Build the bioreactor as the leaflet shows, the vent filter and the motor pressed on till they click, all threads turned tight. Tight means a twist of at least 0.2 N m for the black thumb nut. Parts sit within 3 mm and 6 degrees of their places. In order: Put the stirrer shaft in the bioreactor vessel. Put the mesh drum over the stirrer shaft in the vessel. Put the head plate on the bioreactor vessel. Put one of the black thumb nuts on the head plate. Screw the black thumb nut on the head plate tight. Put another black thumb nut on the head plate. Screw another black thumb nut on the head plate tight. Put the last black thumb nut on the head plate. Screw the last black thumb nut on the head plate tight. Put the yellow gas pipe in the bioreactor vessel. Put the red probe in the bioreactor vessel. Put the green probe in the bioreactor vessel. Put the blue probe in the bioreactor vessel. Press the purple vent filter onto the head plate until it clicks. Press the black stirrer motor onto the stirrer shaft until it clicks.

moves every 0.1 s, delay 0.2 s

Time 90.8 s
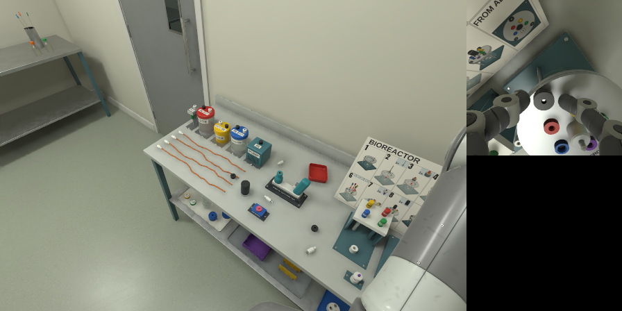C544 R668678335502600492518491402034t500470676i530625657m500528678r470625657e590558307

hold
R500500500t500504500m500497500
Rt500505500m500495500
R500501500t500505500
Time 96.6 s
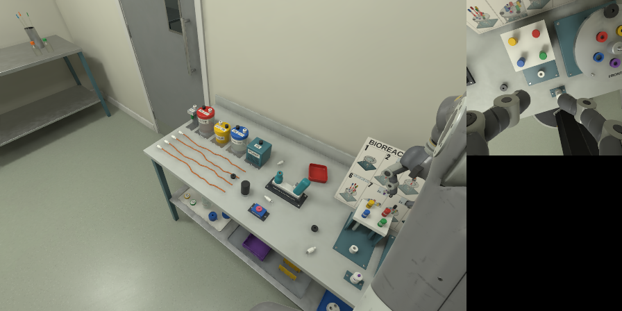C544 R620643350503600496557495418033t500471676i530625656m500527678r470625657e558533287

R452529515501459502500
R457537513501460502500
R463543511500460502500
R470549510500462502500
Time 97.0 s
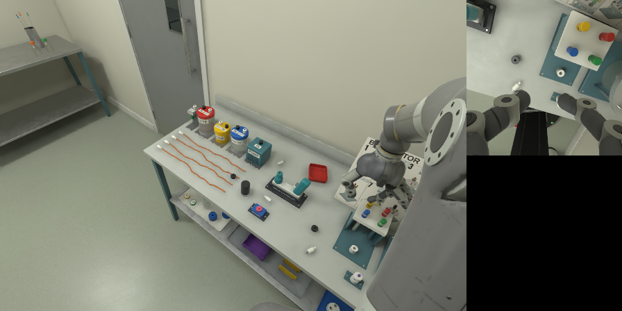C544 R597654357504600499595496470033t500471676i530625656m500527678r470625657e554532284

R476554507501463502500
R482556505501465502500
R487556504500469501500e518521531
R492554503500473501500e520523530
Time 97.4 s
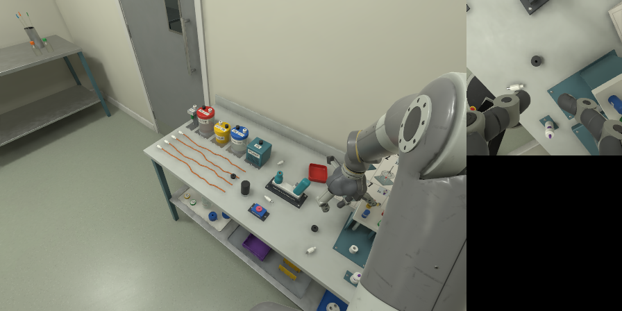C544 R584676361501600500595499530033t500471676i530625656m500527678r470625657e555537294

R496549501501478501500
R499538500501484501500
R500527499500490500500
R501514500501495500500
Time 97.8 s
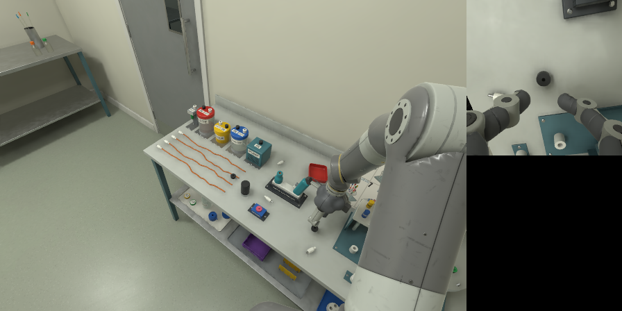C544 R580699362500600499576500564033t500471676i530625656m500527678r470625657e563547308

R501504500
hold
hold
R500508500t500498500m500502500
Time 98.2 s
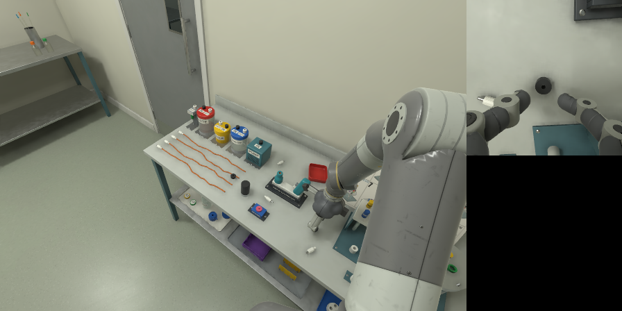C544 R581704362500600500572500570033t500471676i530625656m500527678r470625657e566551312

R501515499
R501519499
R500519500
R500516500
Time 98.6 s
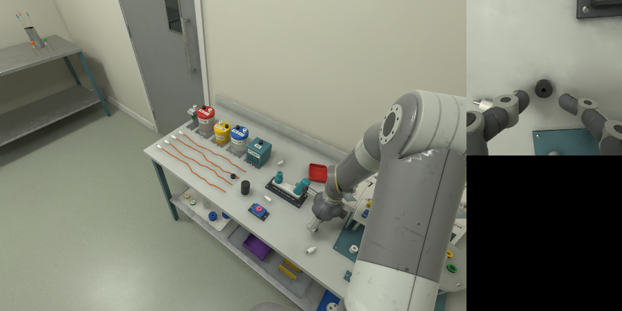C544 R581708362500600500572500570036t500469676i530625656m500529678r470625657e566553314

R500511500
hold
R500501500
hold
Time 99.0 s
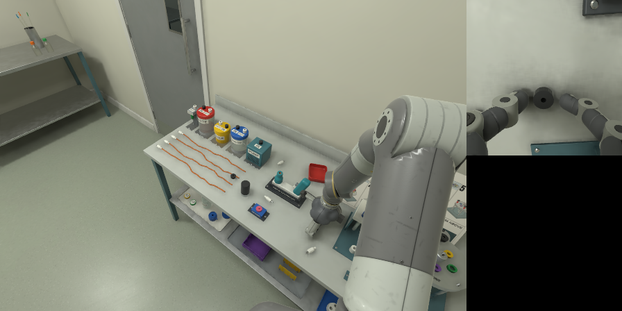C544 R581715362500600500572500569037t500469676i530625656m500529678r470625657e568557318

hold
R500501500t500504500m500497500
Rt500505500m500496500
R500501500
Rt500505500m500496500
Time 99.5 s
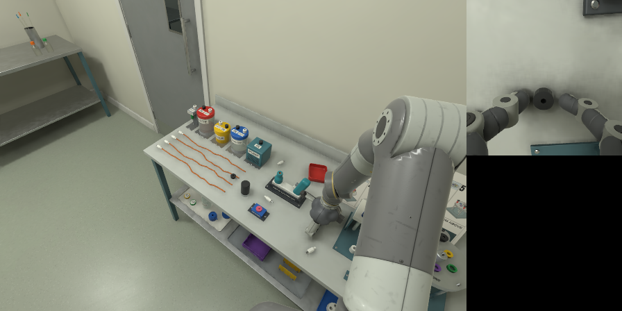C544 R581715362500600500572500569034t500470676i530625656m500528678r470625657e568558319

Rt500505500m500496500
Rm500496500
Rt500503499i500499501m500496499r500499501
Rt500511496i500497503m500484494r500494505
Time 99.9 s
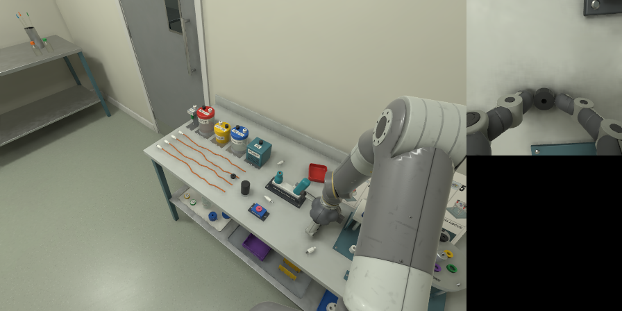C544 R581715362500600500572500569025t500475676i530625656m500523678r470625657e568558319

Rt500518493i500494505m500473489r500493506
Rt500519493i500492506m500473488r500493506
Rt500518493i500504496m500474489r500506495
hold
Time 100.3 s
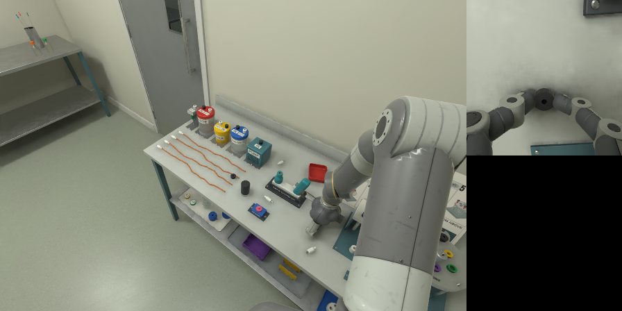C544 R581715362500600500572500569019t500477675i530621660m500520677r470620661e568558319

Rt500517493i500507495
Ri500503498
hold
hold
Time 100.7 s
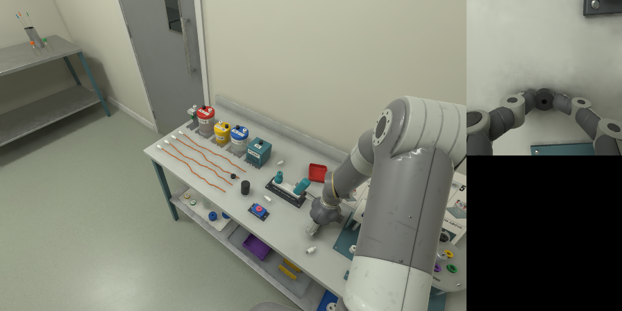C544 R581715362500600500572500569019t500478675i530626655m500520677r470626656e568558319

hold
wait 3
R500497500
R501493500500499500500
R501483499500493500500
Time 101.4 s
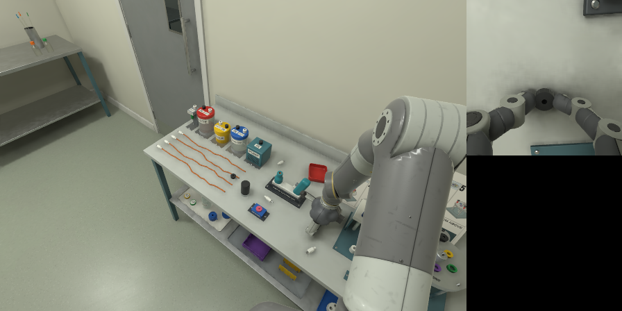C544 R581715362500600500572500569019t500478675i530624658m500520677r470626656e568558319

R503473498500485500500
R510462492500472500500
R517457486499461500500
R522461484499457500500
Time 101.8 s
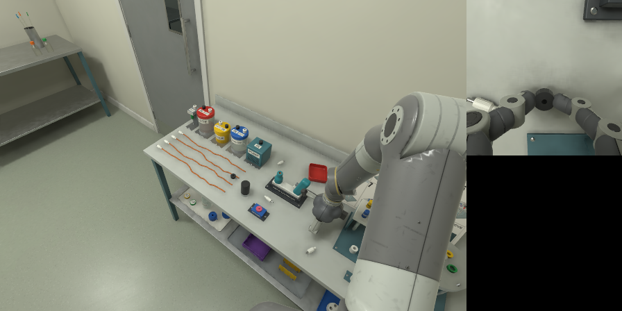C544 R582708362500600501563499577019t500478675i530624658m500520677r470626656e568553314

R523468483499457501500
R523474483499458501500
R524477482500459500500
R524479482500459500500
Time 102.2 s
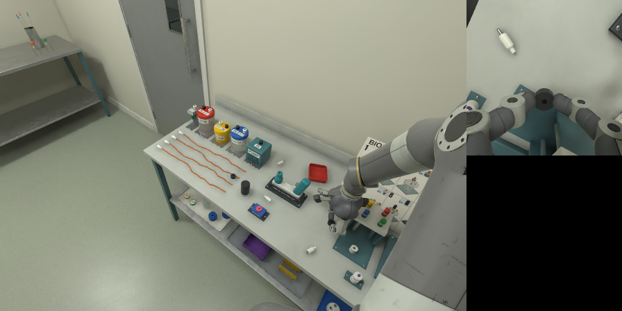C544 R590691355500600500505500600019t500478675i530624658m500520677r470626656e575543297

R523481482499460500500
R523483483499460500500
R523484483499461500500
R524485482499461500500
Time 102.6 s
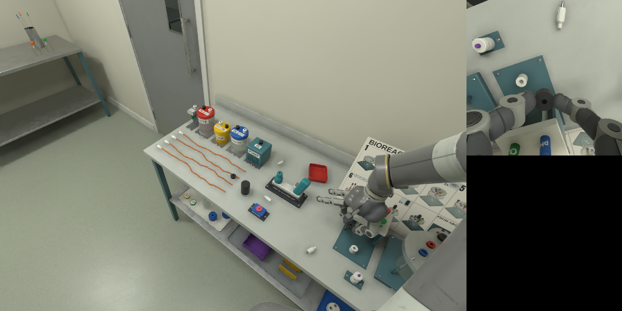C544 R601681347500600500444500583019t500478675i530624658m500520677r470626656e579538284

R524486482500461500500
R525487482500461500500
R525488480499462500500
R526488480499462500500
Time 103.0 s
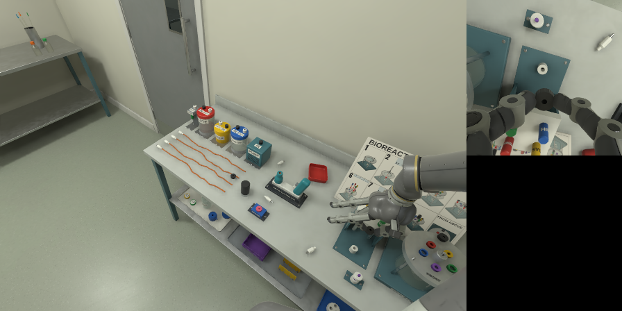C544 R611674339500600500407500536019t500478675i530624658m500520677r470626656e582536274

R528490479500462500500
R530491477500462500500e511502478
R530493477500464500500
R524498482500474500500
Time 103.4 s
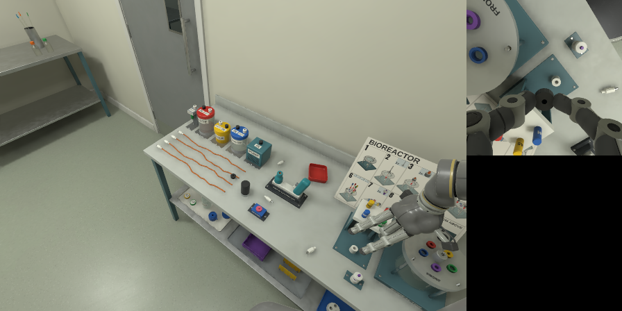C544 R623669330500600500403500477019t500478675i530624658m500520677r470626656e585535265

R516503488499483500500e518508483
R512505490499486500500e530516471
R512507491500489500500e532519470
R508513494500492500500e523515484
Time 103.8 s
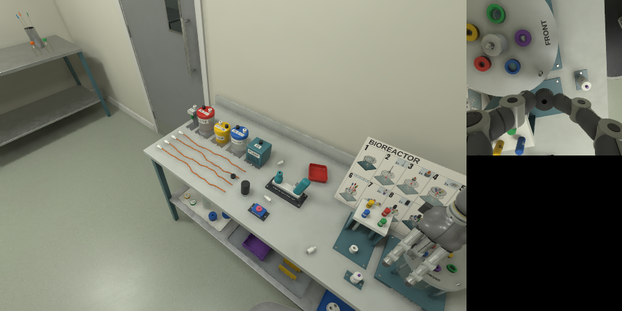C544 R634668321500600500422500437019t500478675i530624658m500520677r470626656e595540252

R502515499500495500500
hold
R500501500
hold
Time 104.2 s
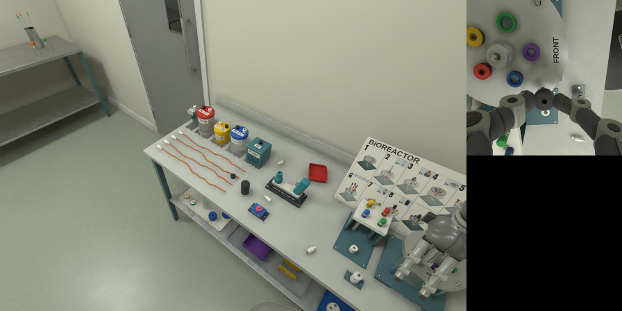C544 R637673319499600500430500429019t500478675i530624658m500520677r470626656e602544248

hold
R500502501499500500500
R500504502498500500500
R499505502
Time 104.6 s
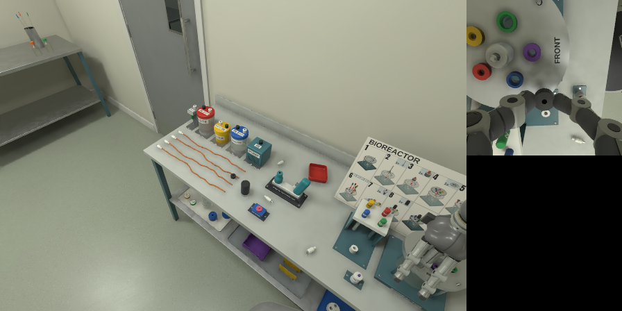C544 R637673319500600500430500429019t500478675i530624658m500520677r470626656e602544248

R499506501
R500506499
R500506499
R500504500
